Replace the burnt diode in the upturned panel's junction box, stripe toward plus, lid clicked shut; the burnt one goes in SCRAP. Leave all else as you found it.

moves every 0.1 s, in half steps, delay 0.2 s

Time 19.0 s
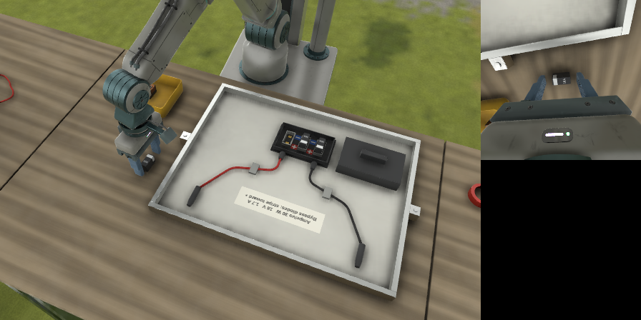C554 R449699391500600500456500410062e496608458

R500500500500500500490
R500500500500500500490
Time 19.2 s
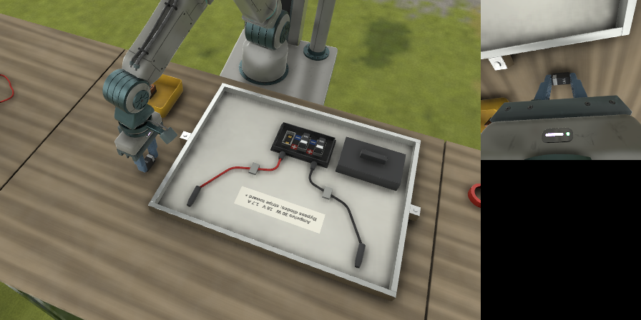C554 R449699391500600500457500410035e496608458

R500500500500500500490
hold
hold
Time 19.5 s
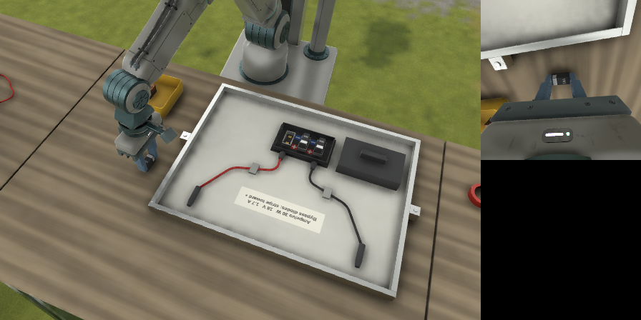C554 R449699391500600500457500410035e496608458

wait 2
R500482500500504500500
R500466500500510500500
R500454500500522500500
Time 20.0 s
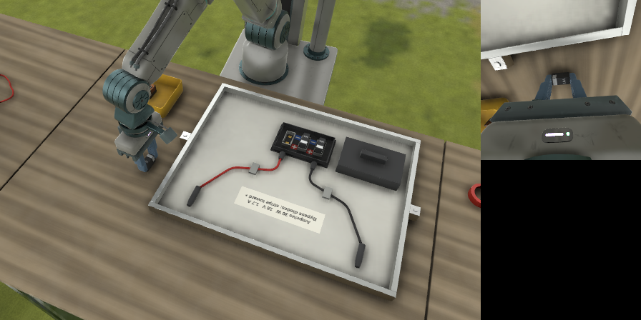C554 R449698391500600500456500410035e496608458

R500452500500532500500
R502452499500538500500
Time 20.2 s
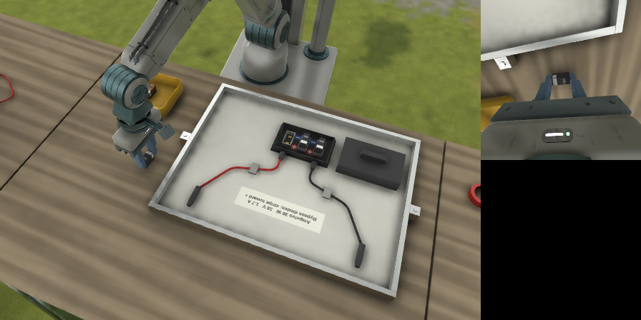C554 R449693391500600500450500413035e497607459

R503454501500540500500
R508460503500540500500
